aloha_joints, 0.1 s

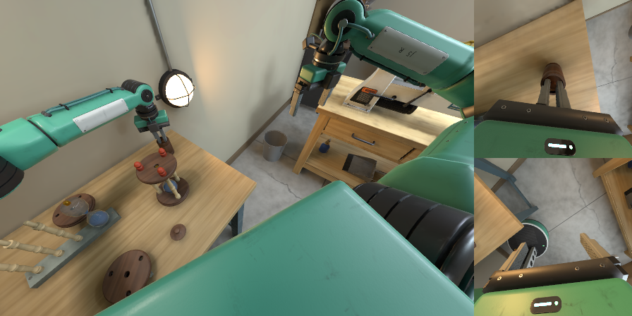R joints 148 83 -126 122 -73 105 -141, 408 -436 280, 0 0 -100, 0 -100 0, 110. L joints 90 12 -96 66 92 -84 49, 701 24 89, 0 0 -100, -10 -100 0, 13. Torso joints 599. Base. Camera 123 -37 564, 56 -29 -78, -46 -89 0
[1.568, 0.210, -1.676, 1.160, 1.608, -1.465, 0.852, 0.11, 2.582, 1.442, -2.196, 2.124, -1.270, 1.830, -2.459, 1.00, 0.599, 0.000, 0.000, 0.000]

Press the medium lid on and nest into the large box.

[1.566, 0.208, -1.676, 1.156, 1.607, -1.464, 0.850, 0.00, 2.582, 1.442, -2.196, 2.124, -1.270, 1.830, -2.459, 1.00, 0.599, 0.000, 0.000, 0.000]
